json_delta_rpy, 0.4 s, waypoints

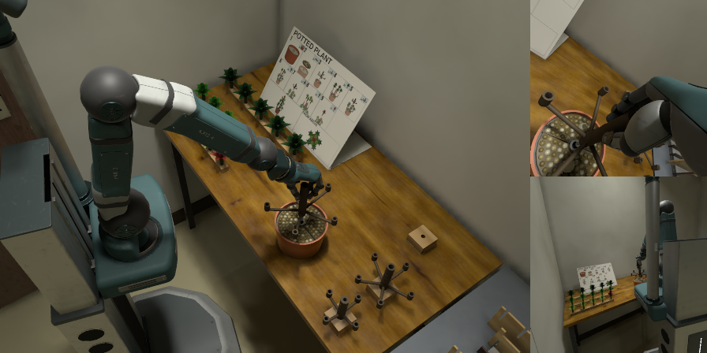R 497 -1 978, 2 -4 -100, 100 2 2, 12, tips 15 33 124, 25 60 125, 6 61 125. Base. Camera 180 -699 1976, 19 61 -77, 96 -30 0

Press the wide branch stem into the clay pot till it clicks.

{"arm": {"position": {"x": 0.3, "y": 0.3, "z": -14.4}, "rotation": {"roll": -0.1, "pitch": 0.1, "yaw": -0.3}, "grip": 0.00, "thumb": {"thumb_x": 2.9, "thumb_y": 24.5, "thumb_z": -9.6}, "index": {"index_x": -3.0, "index_y": -13.7, "index_z": -5.0}, "middle": {"middle_x": -0.9, "middle_y": -11.4, "middle_z": -5.2}}, "base": {"forward": 0.9, "left": 0.0, "turn_left": 0.0}}
